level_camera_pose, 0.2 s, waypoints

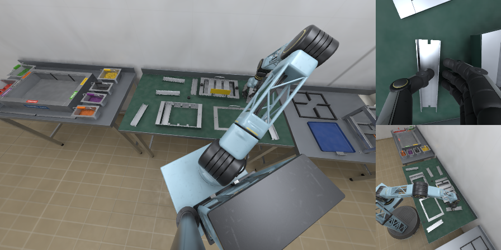R 533 810 796, -1 100 0, -91 -1 40, 18, tips 0 -22 175, 30 19 178, 0 20 178, -30 19 178. Base. Camera 836, 0 86 51, 100 0 0
R633703449499600500409499540018t500500500i500500500m500500500r500500500 B500500500

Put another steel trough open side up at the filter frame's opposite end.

R634702449499600500409499540015t500502500i500497500m500497500r500497500 B500500499
